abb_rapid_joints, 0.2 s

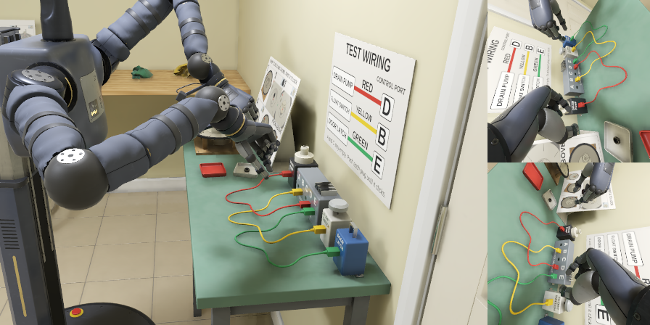R joints 71 60 -65 117 69 -55 -26, 560 -193 160, 53 -16 -83, 30 95 1, 12, tips 15 28 124, 15 66 125, 7 43 74, -10 41 64, -22 39 59. L joints 135 24 -139 125 47 -38 61, 519 85 161, 43 28 -86, -57 82 -2, 16, tips 15 -25 124, 15 -68 125, 6 -44 74, -10 -40 65, -22 -39 59. Torso joints 679. Camera 484 -1137 566, 2 92 -38, 100 -1 3
T_ROB_R: MoveAbsJ [71.3,59.8,-65.3,116.6,69.2,-55.4,-26.0], vmax, fine, tool0;
T_ROB_R: g_MoveTo 11.7;
T_ROB_R: Set_thumb [15.1,27.8,124.4];
T_ROB_R: Set_index [15.4,65.9,125.5];
T_ROB_R: Set_middle [6.5,43.2,73.6];
T_ROB_R: Set_ring [-9.9,40.8,63.8];
T_ROB_R: Set_little [-21.7,39.2,59.4];
T_ROB_L: MoveAbsJ [135.4,24.2,-138.9,124.8,46.6,-38.0,60.8], vmax, fine, tool0;
T_ROB_L: g_MoveTo 15.6;
T_ROB_L: Set_thumb [15.1,-25.5,124.1];
T_ROB_L: Set_index [15.2,-68.3,125.1];
T_ROB_L: Set_middle [6.2,-43.8,73.8];
T_ROB_L: Set_ring [-10.1,-40.4,65.5];
T_ROB_L: Set_little [-21.5,-39.2,59.2];
Set_torso [679.0];

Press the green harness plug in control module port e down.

T_ROB_R: MoveAbsJ [71.3,59.7,-65.3,116.4,69.5,-55.5,-26.2], vmax, fine, tool0;
T_ROB_R: Set_thumb [14.9,27.9,124.4];
T_ROB_R: Set_index [15.3,65.6,125.4];
T_ROB_R: Set_middle [6.5,43.1,73.6];
T_ROB_R: Set_ring [-9.9,40.8,65.8];
T_ROB_R: Set_little [-21.5,39.2,59.8];
T_ROB_L: MoveAbsJ [135.3,24.1,-139.1,124.9,46.2,-38.0,61.7], vmax, fine, tool0;
T_ROB_L: g_MoveTo 15.4;
T_ROB_L: Set_thumb [15.0,-25.4,124.1];
T_ROB_L: Set_index [14.8,-67.9,124.9];
T_ROB_L: Set_middle [6.0,-44.1,74.1];
T_ROB_L: Set_ring [-10.1,-40.2,65.5];
T_ROB_L: Set_little [-20.9,-39.3,59.1];
